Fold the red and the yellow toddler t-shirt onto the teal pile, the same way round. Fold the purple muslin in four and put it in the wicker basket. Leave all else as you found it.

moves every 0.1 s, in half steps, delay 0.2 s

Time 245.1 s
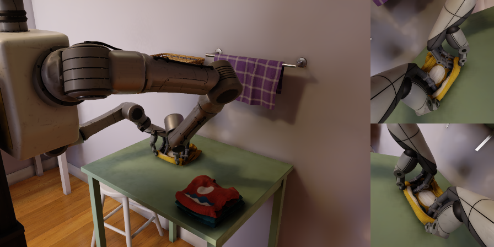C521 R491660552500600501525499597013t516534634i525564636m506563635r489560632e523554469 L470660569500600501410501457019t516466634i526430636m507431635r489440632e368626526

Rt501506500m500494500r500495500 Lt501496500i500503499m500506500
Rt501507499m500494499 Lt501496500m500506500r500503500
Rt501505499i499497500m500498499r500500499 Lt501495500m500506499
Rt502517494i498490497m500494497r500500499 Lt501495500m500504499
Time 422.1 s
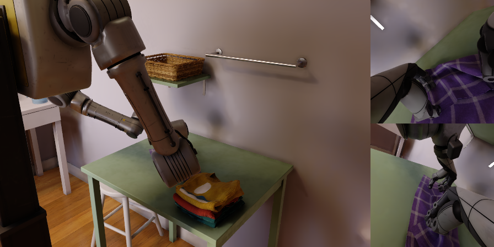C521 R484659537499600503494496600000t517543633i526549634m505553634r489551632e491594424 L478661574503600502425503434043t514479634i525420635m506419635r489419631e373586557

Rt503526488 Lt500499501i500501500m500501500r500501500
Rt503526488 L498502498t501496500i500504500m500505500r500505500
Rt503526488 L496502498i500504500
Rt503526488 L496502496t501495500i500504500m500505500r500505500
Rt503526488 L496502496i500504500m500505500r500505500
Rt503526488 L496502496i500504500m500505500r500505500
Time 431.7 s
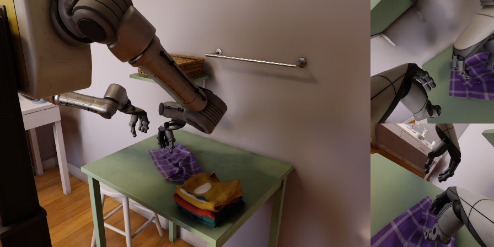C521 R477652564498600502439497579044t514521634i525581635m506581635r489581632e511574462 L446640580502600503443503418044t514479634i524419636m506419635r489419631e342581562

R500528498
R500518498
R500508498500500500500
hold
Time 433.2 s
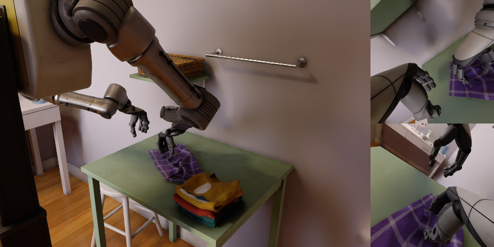C521 R477660566498600503435497576044t514521634i525581635m506581635r489581632e507574468 L446640580502600503443503418044t514479634i524419636m506419635r489419631e342581562

R498506496
hold
hold
Rt501504500i500496500m500497500r500496500
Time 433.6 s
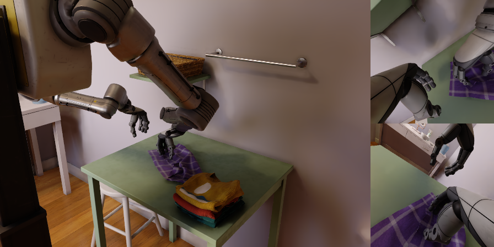C521 R477661566498600503435497576044t514521634i525581635m506581635r489581632e506575469 L446640580502600503443503418044t514479634i524419636m506419635r489419631e342581562

Rt501505500i500495500m500495500r500494500
Ri500495500m500495500r500494500
R498502498t501504500i500495500m500495500r500494500
Rt501504500i500495500m500495500r500494500
Ri500495500m500495500r500494500
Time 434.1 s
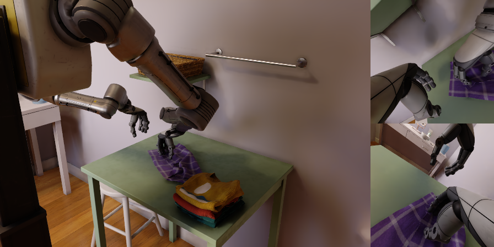C521 R477661566498600502435497576037t514524634i525576635m506577635r489575632e506575469 L446640580502600503443503418044t514479634i524419636m506419635r489419631e342581562

Rt501504500i500495500m500495500r500494500
Rt501504500i500495500m500495500r500494500
Rt501504500i500495500m500495500r500494500
Rt501505500i500494500m500495500r500494499
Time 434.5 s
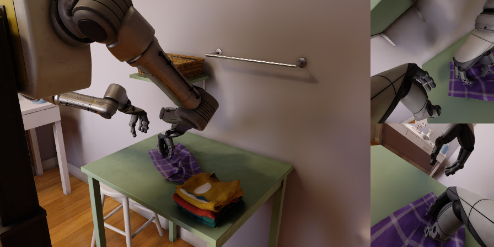C521 R477661566498600502435497576029t514526634i525570636m506570635r489568632e506575469 L446640580502600503443503418044t514479634i524419636m506419635r489419631e342581562

Rt501505500i500494500m500495500r500494499
Rt501506500i500494500m500495500r500494500
Rt501506500i500494500m500495500
Rt501506500i500494500m500495500r500495500
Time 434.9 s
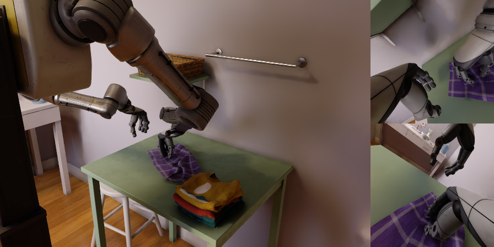C521 R477661566498600502435497576020t515528634i525564636m506565635r489561631e506574469 L446640580502600503443503418044t514479634i524419636m506419635r489419631e342581562

Rt501506500i500493500m500495500r500494500
Rt501506500i499493499m500495500
Rt501507500m500495500
Rt501508500m500495500
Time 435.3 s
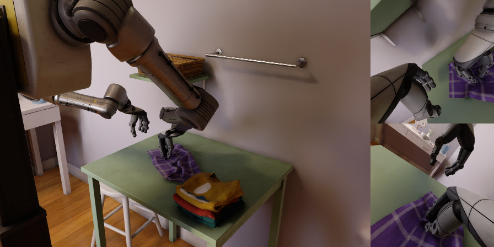C521 R477661566498600502435497576008t516533635i526556636m506558636r489554632e506574469 L446640580502600503443503418044t514479634i524419636m506419635r489419631e342581562

Rt501508498i499498499m500498499
Rt502520493i498491496m500494496
Rt504530488i496484493m500490495
R500502496t504532486i495483492m499489495
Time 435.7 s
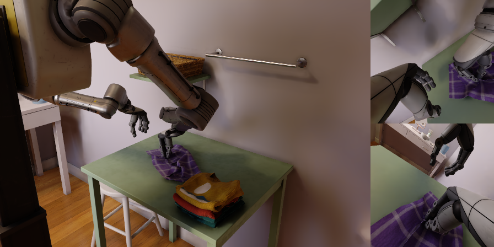C521 R477661566498600503435497576000t516537635i525552635m506554636r489551632e506574469 L446640580502600503443503418044t514479634i524419636m506419635r489419631e342581562

Rt504531486
Rt504532486m499491495
Rt504532486
R498502498t504532486
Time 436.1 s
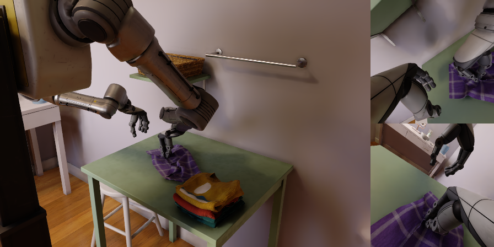C521 R477661566498600503435497576000t517539635i526552635m505552635r489551632e506575469 L446640580502600503443503418044t514479634i524419636m506419635r489419631e342581562

Rt504532486
Rt504532486
Rt504532486
Rt504532486
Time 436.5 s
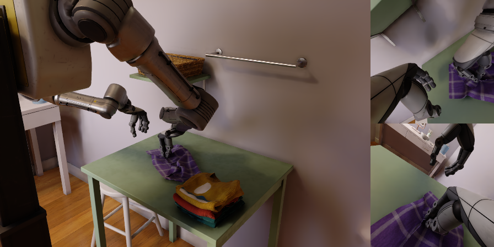C521 R477661567498600503435497576000t517539635i526552635m507552635r489551632e506575469 L446640580502600503443503418044t514479634i524419636m506419635r489419631e342581562

R498502498t504532486
Rt504532486
Rt504532486
Rt504532486
Rt504532486
Rt504532486
Rt504532486
Rt504532486
Rt504532486
Rt504532486
Rt504532486
R498498498t504532486
R498494498t504532486
R496486498t504532486m499490495
R496480498t504532486
R494476501500502500500t504532486
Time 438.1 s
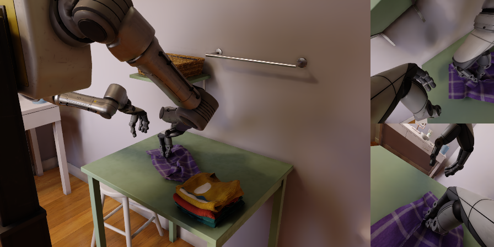C521 R476661567498600502435497576000t517539635i526552635m507553636r489551632e506574469 L446640580502600502443503418044t514479634i524419636m506419635r489419631e342581562

R492474501500508500500t504532486
R492480501500510500500t504532486
Rt504532486e502498500
Rt504532486
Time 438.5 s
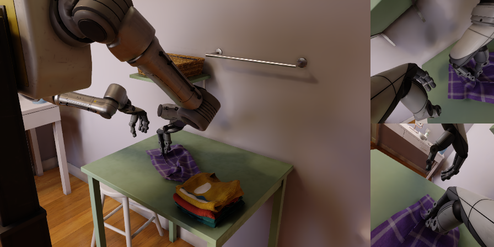C521 R475656567498600502438497579000t517540635i526553635m507553636r489551632e507574468 L446640580502600502443503418044t514479634i524419636m506419635r489419631e342581562

Rt504531486
R500498498t504531486
Rt504532486
R494496499500506500500t504532486
R486494500500512500500t504531486
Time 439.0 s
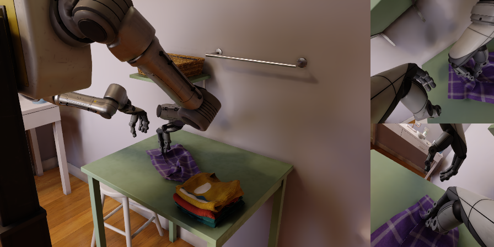C521 R475656568498600502439497579000t517540635i526553635m508553636r489551632e508574467 L446640580502600502443503418044t514479634i524419636m506419635r489419631e342581562

R478494500502518500500t504531486
R474496503502524500500t504532486
R470498501500526500500t504532486
R470502501500524500500t504531486
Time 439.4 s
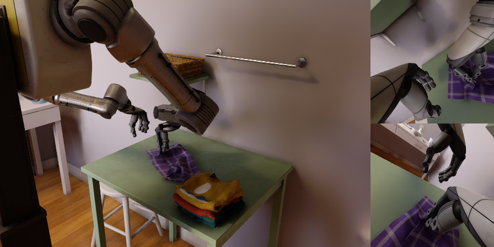C521 R472655568498600503446497584000t517540635i526553635m508553636r489551632e505577465 L446640580502600502443503418044t514479634i524419636m506419635r489419631e342581562

R476504501502522500500t504531486m498489494
R478506498502518500500t504531486
R484504498500514498500t504531486
R490504499500508498500t504531486
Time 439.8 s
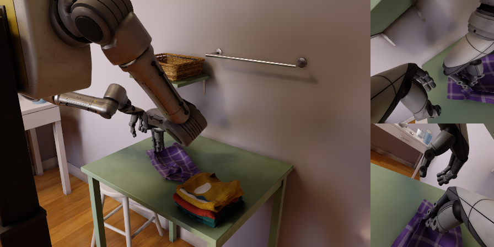C521 R467655569498600503461496592000t517541635i526553635m507553636r489551632e496585462 L446640580502600502443503418044t514479634i524419636m506419635r489419631e342581562

R496502498500504500500t504531486
R500500498502502500500t504531486
Rt504531486
Rt504531486
